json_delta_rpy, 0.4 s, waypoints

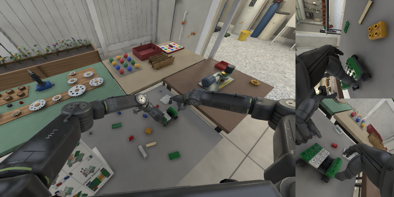R 537 -217 866, -1 1 -100, 87 49 -1, 61, tips 13 4 104, 20 78 105, 5 77 105, -9 34 55, -18 33 50. L 480 -116 832, 31 -53 -79, 87 50 0, 61, tips 13 11 103, 13 -89 104, 6 -36 62, -9 -34 55, -18 -33 50. Base. Head -4 49. Camera 132 -7 1431, 65 -5 -75, -7 -100 0

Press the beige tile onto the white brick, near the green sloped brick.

{"right": {"position": {"x": 0.1, "y": -0.5, "z": 0.3}, "rotation": {"roll": 0.0, "pitch": 0.1, "yaw": 0.1}, "grip": 0.56, "thumb": {"thumb_x": 0.0, "thumb_y": 9.2, "thumb_z": 0.0}, "index": {"index_x": 0.0, "index_y": -8.4, "index_z": 0.0}, "middle": {"middle_x": 0.0, "middle_y": -8.3, "middle_z": 0.0}, "ring": {"ring_x": 0.0, "ring_y": 0.0, "ring_z": -0.2}, "little": {"little_x": 0.3, "little_y": 0.0, "little_z": 0.0}}, "left": {"position": {"x": -2.7, "y": 4.7, "z": 15.0}, "rotation": {"roll": -0.1, "pitch": 0.2, "yaw": -0.1}, "thumb": {"thumb_x": 0.0, "thumb_y": 0.1, "thumb_z": 0.0}, "index": {"index_x": 0.0, "index_y": 0.0, "index_z": 0.3}, "middle": {"middle_x": 0.0, "middle_y": 0.0, "middle_z": -0.8}, "ring": {"ring_x": 0.0, "ring_y": 0.0, "ring_z": -0.7}, "little": {"little_x": 0.2, "little_y": 0.0, "little_z": 0.1}}, "base": {"forward": 0.1, "left": 0.0, "turn_left": 0.0}}
